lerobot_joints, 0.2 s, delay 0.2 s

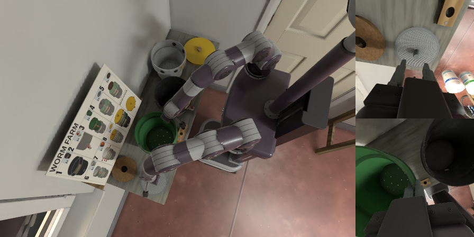R joints -49 41 37 63 -20 35 80, 417 147 232, 21 -6 -97, -26 -97 0, 8. L joints 39 76 -4 93 -32 11 -97, 391 489 98, 1 14 -99, -100 0 -1, 45. Torso joints 854. Base. Camera 225 455 1310, 12 -28 -95, -94 -35 -2
{"right_j1.pos": -48.5, "right_j2.pos": 40.6, "right_j3.pos": 36.8, "right_j4.pos": 63.4, "right_j5.pos": -20.4, "right_j6.pos": 35.2, "right_j7.pos": 79.9, "right_grip.pos": 9, "left_j1.pos": 39.1, "left_j2.pos": 75.9, "left_j3.pos": -4.0, "left_j4.pos": 92.6, "left_j5.pos": -32.4, "left_j6.pos": 11.3, "left_j7.pos": -97.3, "left_grip.pos": 48, "t1.pos": 854.1, "forward.pos": 0.0, "left.pos": 0.0, "turn_left.pos": 0.0}

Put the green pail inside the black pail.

{"right_j1.pos": -47.3, "right_j2.pos": 25.3, "right_j3.pos": 38.6, "right_j4.pos": 77.4, "right_j5.pos": -16.0, "right_j6.pos": 32.2, "right_j7.pos": 58.9, "right_grip.pos": 0, "left_j1.pos": 39.1, "left_j2.pos": 75.9, "left_j3.pos": -4.0, "left_j4.pos": 92.5, "left_j5.pos": -32.4, "left_j6.pos": 11.3, "left_j7.pos": -97.2, "left_grip.pos": 48, "t1.pos": 854.2, "forward.pos": 0.2, "left.pos": 0.2, "turn_left.pos": 0.0}
